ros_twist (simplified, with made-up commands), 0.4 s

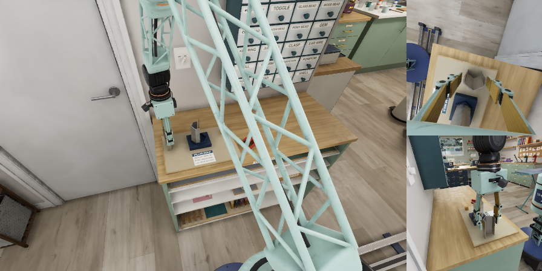R 752 198 99, 0 0 -100, 99 12 0, 80. Camera 58 190 793, 67 -17 -72, -25 -97 0

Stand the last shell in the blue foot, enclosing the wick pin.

twist: {linear: {x: 0.000, y: 0.000, z: -0.001}, angular: {x: 0.00, y: 0.00, z: 0.00}}
gripper: {position: 0.053}
